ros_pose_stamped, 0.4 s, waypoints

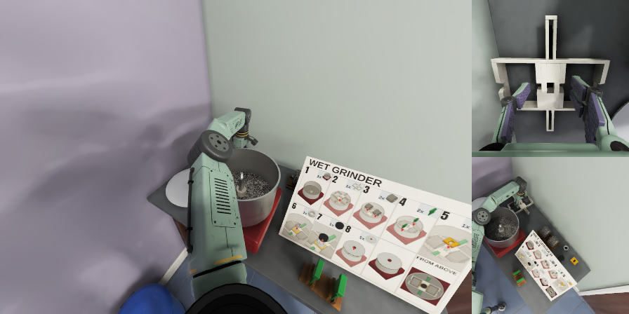R 918 -25 37, -1 0 -100, -87 50 0, 72. Base. Camera 242 1 579, 78 0 -62, 1 -100 0
pose: {position: {x: 0.9178, y: -0.0247, z: 0.0375}, orientation: {x: 0.500, y: -0.866, z: 0.000, w: 0.003}}
gripper: {position: 0.0723}
base: {forward: 0.0000, left: 0.0000, turn_left: 0.000}

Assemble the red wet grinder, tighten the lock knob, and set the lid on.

pose: {position: {x: 0.9180, y: -0.0247, z: 0.0256}, orientation: {x: 0.499, y: -0.866, z: 0.000, w: 0.002}}
